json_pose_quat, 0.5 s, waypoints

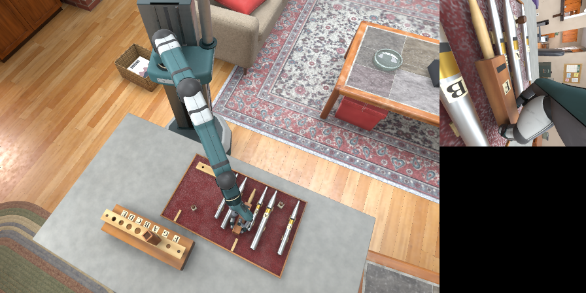R 787 362 33, 57 -28 -77, 33 94 -10, 14, tips 15 27 124, 15 68 125, 7 44 66. Base. Camera 975 362 1154, -44 -8 -89, -8 100 -5
{"arm": {"position": [0.787, 0.362, 0.033], "rotation": [0.321, 0.141, 0.931, -0.100], "gripper": 0.014, "thumb": [0.015, 0.027, 0.124], "index": [0.015, 0.068, 0.125], "middle": [0.007, 0.044, 0.066]}, "base": [0.000, 0.000, 0.000]}

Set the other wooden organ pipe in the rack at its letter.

{"arm": {"position": [0.778, 0.365, 0.097], "rotation": [0.319, 0.135, 0.932, -0.104], "gripper": 0.001, "thumb": [0.016, 0.033, 0.123], "index": [0.016, 0.061, 0.124], "middle": [0.007, 0.044, 0.065]}}
